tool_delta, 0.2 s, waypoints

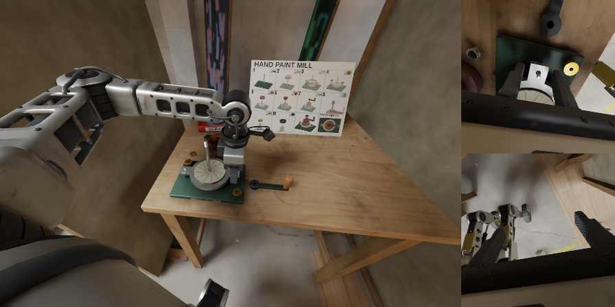R 441 254 -36, 0 100 0, 91 0 -42, 110. L 12 356 307, 0 100 0, -10 0 -99, 44. Base. Head 25 42. Camera 409, 0 67 74, 100 0 0

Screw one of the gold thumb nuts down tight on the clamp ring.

R500500500 L500500477500500498500 B500500500 E500500
